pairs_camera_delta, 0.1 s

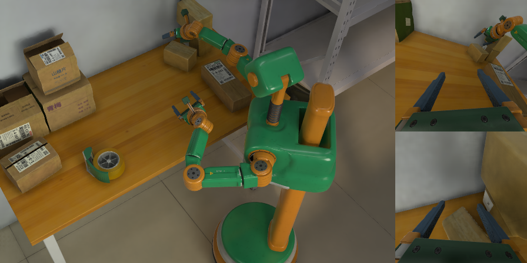R -108 -428 2144, -44 -5 90, 89 -11 44, 80. L -55 -120 1867, -33 -43 84, 78 -63 -1, 80. Camera 1513, 3 -63 -78

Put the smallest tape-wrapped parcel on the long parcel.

R: position x=-3 y=+18 z=+19 rotation rx=+0.2 ry=-0.2 rz=+0.8 | L: position x=+0 y=+0 z=+0
